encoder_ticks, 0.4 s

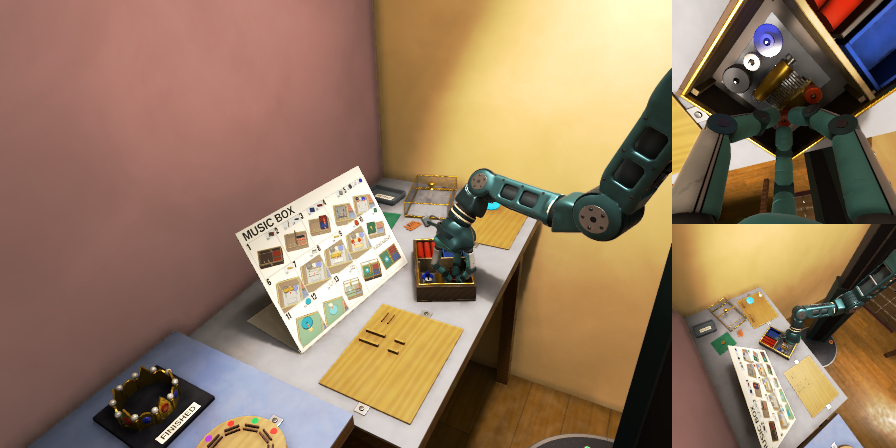R joints 70 13 78 36 -73 111, 277 -355 42, -1 0 -100, -99 11 0, 11, tips 0 -14 151, 12 7 152, -12 7 151. Torso joints 822. Base. Camera 727 496 734, -17 -86 -48, -96 25 -10
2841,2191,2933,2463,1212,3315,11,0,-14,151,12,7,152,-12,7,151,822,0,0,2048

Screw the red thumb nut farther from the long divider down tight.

2764,2124,3016,2166,1446,3903,0,0,-10,150,8,4,150,-9,3,149,822,0,0,2048
